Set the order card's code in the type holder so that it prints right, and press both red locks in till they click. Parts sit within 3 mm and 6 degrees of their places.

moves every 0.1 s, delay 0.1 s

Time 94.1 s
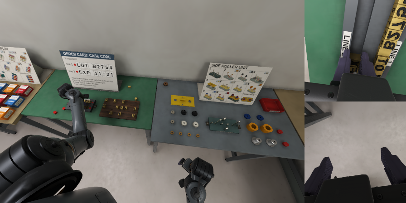C559 R553693252500600500574500433094e540657166 L370699356500600500511500599031e416649282 E542559

hold
hold
L504494501500498500494
L512484503500496500500
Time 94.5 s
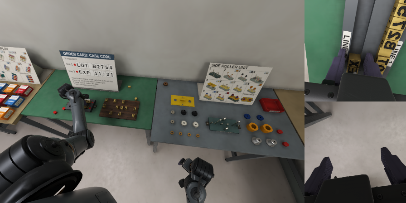C559 R553692252500600500574500433094e540657166 L371698356500600500510500599037e416649281 E542559

L526481506500491500500
L541487510500485500500
L554495512500481500500
L560498513500479499500
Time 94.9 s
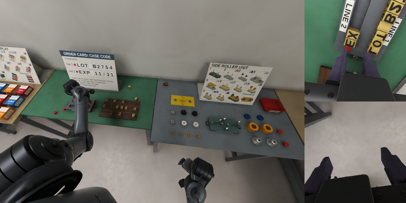C559 R553693252500600500574500433094e540657166 L387692360500600500490500599031e416650280 E542559

L561499514500478499500
L561500514500477500500
L561500514500477500500
L561500514500478499500
